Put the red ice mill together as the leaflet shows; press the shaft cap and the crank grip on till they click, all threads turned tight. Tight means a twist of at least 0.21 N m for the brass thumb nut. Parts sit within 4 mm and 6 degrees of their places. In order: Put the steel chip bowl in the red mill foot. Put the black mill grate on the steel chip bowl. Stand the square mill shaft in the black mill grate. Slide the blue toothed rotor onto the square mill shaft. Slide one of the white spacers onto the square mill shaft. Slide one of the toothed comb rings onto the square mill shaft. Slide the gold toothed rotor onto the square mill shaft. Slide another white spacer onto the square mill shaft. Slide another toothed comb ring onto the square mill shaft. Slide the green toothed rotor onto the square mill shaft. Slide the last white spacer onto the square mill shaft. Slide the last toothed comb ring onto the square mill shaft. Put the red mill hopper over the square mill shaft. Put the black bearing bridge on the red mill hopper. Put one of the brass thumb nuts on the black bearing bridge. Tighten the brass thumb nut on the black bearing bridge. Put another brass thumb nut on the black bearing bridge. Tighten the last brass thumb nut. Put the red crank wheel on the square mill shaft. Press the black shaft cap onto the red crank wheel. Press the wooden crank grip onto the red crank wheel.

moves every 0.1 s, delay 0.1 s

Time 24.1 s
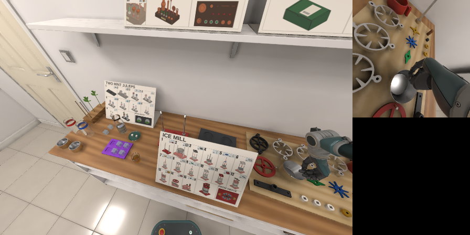C546 R654652309478598504581520445000t518558617i521569624m504546623r488558622l472561609e618558253 E500546

Ri500498501r500495500
Ri500496500r500495500l501495500
R497498499500500499500t499487501i500493500m500509500r500508500l501507500
R494498502499500497500t499482501i500499500m500514501r500515500l501512500
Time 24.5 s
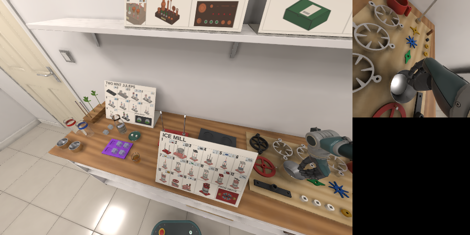C546 R654652309478598504581520445000t516545624i521567625m504550625r488553622l472555609e618558253 E500546

R492497504498500495500t500479500i500506500m500517500r500520500l500517500
R491497505497500495500t500480500i500514500m500517500r500518500l500515500
R492497504497500496500t500481500i500517500m500517500r500512500l500516500
Rt500482500i500518500m500518501r500517500l500519499
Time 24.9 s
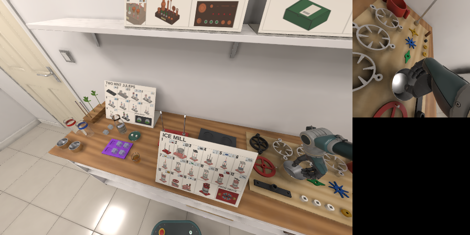C546 R652652310484599502582515445032t515523624i521571625m504568625r488573622l473572610e617558254 E500546

Rt500482500i500517500m500520500r500517500l500519497
R499499498500500499500t500482500i500517500m500521500r500520500l500516495
Rt500482499i500514500m500520500r500518499l500512495
Rt500483496i500516496m500519497r500518496l500510495
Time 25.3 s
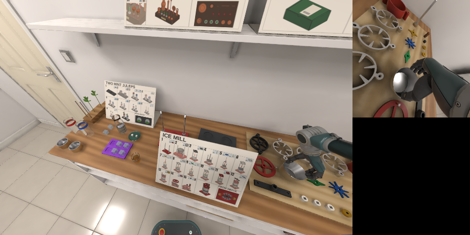C546 R651651311486599500582512444079t515499625i521595626m504593626r488594622l472595607e617558256 E500546

Rt500486494i500514494m500515495r500514495l500512492
Rr500509496
Rt500496497
Rt500497498l499506496
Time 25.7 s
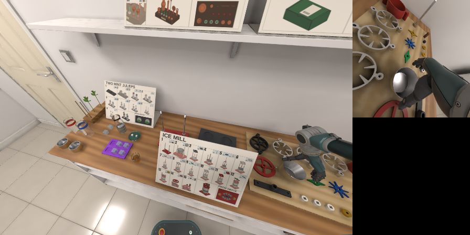C546 R651651311486599500582511444096t515481620i521612620m504613622r488613618l473607600e617558256 E500546

Rt499498499l499504497
Rt499500500l499504497
R499502499t501501500
R499508498500500501500t501501500
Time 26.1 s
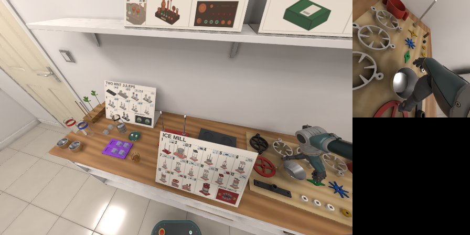C546 R651651311486599500582511444096t514479618i521614620m504615621r488615617l473610598e617558256 E500546

R498514498499500501500
R498518499
R498518499
R499515499
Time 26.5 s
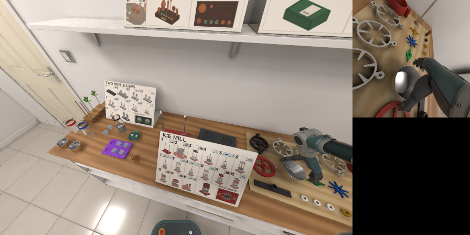C546 R651657311485599499582512444096t515480618i521614620m504615621r488615617l472611598e616560259 E500546

R499510498
hold
R498500499
Ri500498501m500498501r500499501l500495504
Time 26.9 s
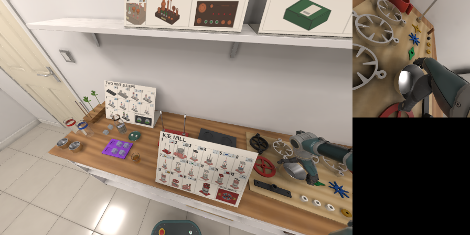C546 R651662310485599499582512444096t515480618i521614620m504615621r488615617l472611597e615561261 E500546

Rt500503502i500494503m500494503r500495503l500490506
R499499499
Rt500504503i500495503m500495503r500494503
Rt500504502i500497502m500495502r500495502l499496502
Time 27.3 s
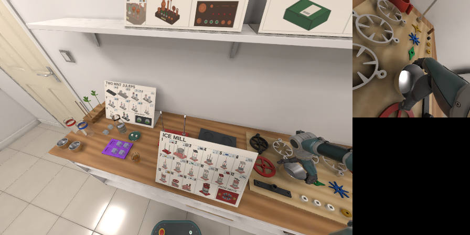C546 R651662311485599499582512444096t515482620i521609622m504610623r488611620l473600604e615561261 E500546

Rt500505502i500496502m500495501r500495501l499494503
Rt500505502i500499500m500495500r500496501l500494502
Rt500501500m500495500r500494500l500495502
Rt500499500i500501500m500494501r500495500l500496501
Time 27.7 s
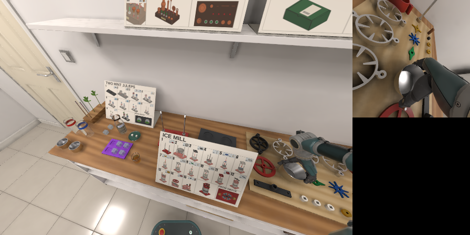C546 R651662311485599499582512444096t515486622i521606624m504604625r488605621l472592608e615561261 E500546

Ri500502499m500494500r500495500l500493501
Rm500495500r500495500
Rm500495500r500495500l500495500
Rt500507502i500498501m500499500r500499500l500511497
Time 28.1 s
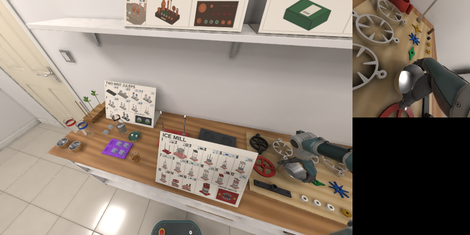C546 R651662311485599499582512444096t515484622i521608623m504597625r488598622l473585609e615561261 E500546

Rt500517504i500493502m500497500r500502500l500514496
Rt500526505i500488503m500495500
Rt500525504i500488503m500491500
Rt500528504i499489504m501484500r500499500l500498501
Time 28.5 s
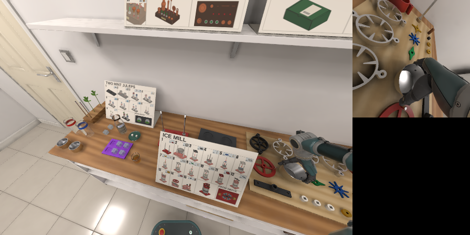C546 R651662311485599499582512444096t515490623i521603624m504598625r488598622l472597606e615561261 E500546

Ri499486504m501483499r500494500l500507496
R499500499i499484504
R498501499m501486499l500499501
Rt500533505m501489500l500504498
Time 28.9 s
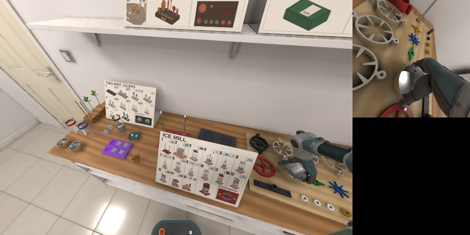C546 R651661311486599499582511444096t515487623i522605624m504595625r488593621l472602603e615561261 E500546

hold
Rt501533505i498484504l500499500
R498502499l500499501
hold
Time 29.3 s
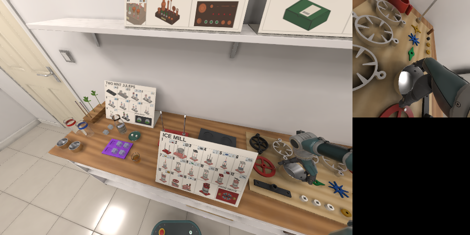C546 R652661311486599499582511444096t515486622i522604625m504595626r488592621l472604602e615561261 E500546

R497500499i499486503l500503498
R497496499
R498490500
R499483499
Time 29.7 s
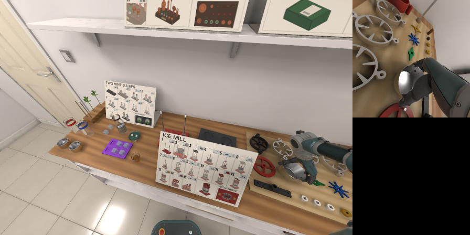C546 R651661310486599499582511444096t515486622i522604625m504594626r488592621l472604602e615561261 E500546

R498480499
R499480498
R499486500
hold
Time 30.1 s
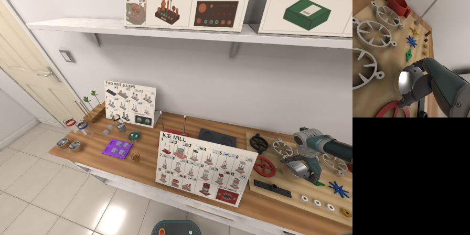C546 R651655311485599499582512445096t515486622i522604625m504594626r488592621l472605601e617559257 E500546

hold
hold
hold
E495500
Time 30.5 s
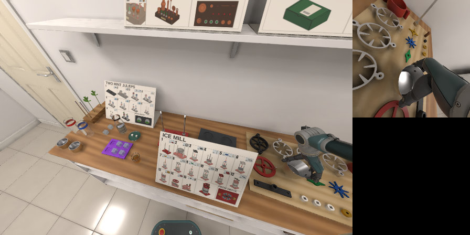C546 R651653311485599499582512444096t515486622i522604625m504594626r488592621l472605601e617559257 E500546

E474500
E445500
E421500
E416500
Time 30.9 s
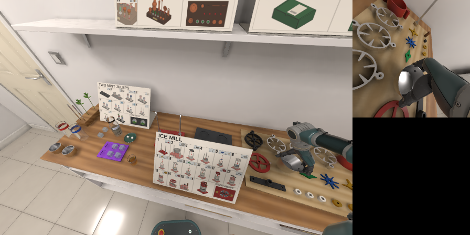C546 R644653323485599498586512451096t515486622i522604625m504594626r488592621l472605601e614559266 E495546

E434500
hold
hold
hold
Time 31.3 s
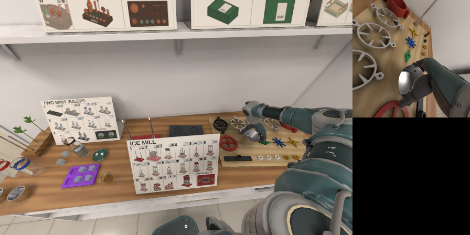C546 R611653362487599494597512479096t515486622i522604625m504594626r488592621l472605601e599559299 E478546

hold
hold
hold
R499497498
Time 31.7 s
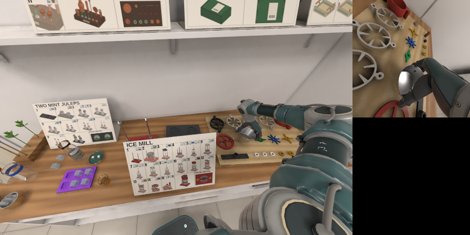C546 R608653365487599493597512481096t515486622i522604625m504594626r488592621l472605601e597559301 E477546

R499488498t502534505i498486503l500501499
R497477498500499500500
R490465499500496500500
R481458501500492500500
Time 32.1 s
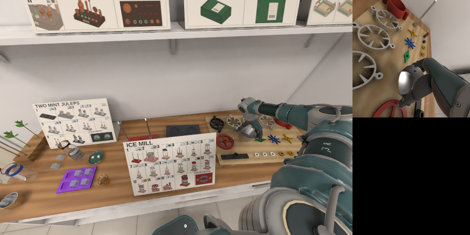C546 R608649364487599493597512481096t516486622i521605625m504594626r488592621l472606601e599558300 E477546

R469461502500487500500
R460468503500483500500
R456473503500481500500
R455474504500480500500t499534505m501490499
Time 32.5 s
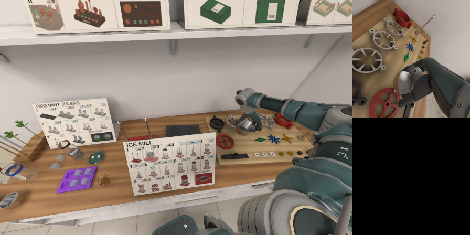C546 R596635366488599491599512498096t516486622i521605625m504594626r488592621l472606600e602555296 E477546

R453474503499480501500
R451474502499481501500
R449474501500482500500
R448475500500482500500
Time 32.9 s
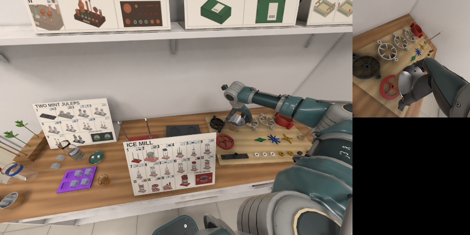C546 R578624367491599488596512525096t516486622i521605625m504594626r488592621l472606600e600554298 E477546

R446476499500483501500
R446477498500485501500
R446477497500486500500e481482520
R446479495499487500500e478480522
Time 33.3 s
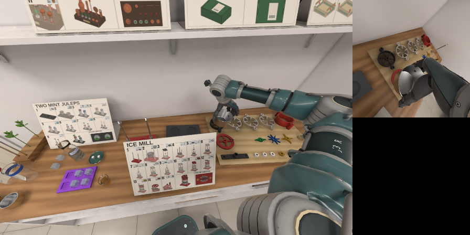C546 R556615367494599486587512547096t516486622i521605625m504594626r488592621l472606600e596552304 E477546

R445479495500488500500e476483522
R445481494499489500500e474488522
R445480495500489501500
R445481494500490501500
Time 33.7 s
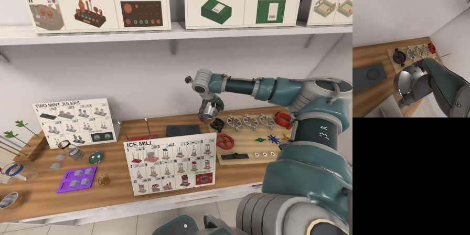C546 R534607366497599485578512562096t516486622i521605625m504594626r488592621l472606600e585545313 E477546

R445482493500490500500
R445482493500490500500
R445483492499490500500e462487518
R445483492500490501500e461487516
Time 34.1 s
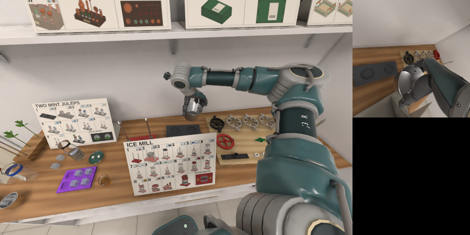C546 R512599364499599485568512572096t516486622i521604625m504594626r488592621l472606600e572540322 E477546

R444483492500490501500t499534504i499487503e459488514
R444485492500491501500e457492513
R444486492500491500500e455493511
R444487491500491500500e455492508
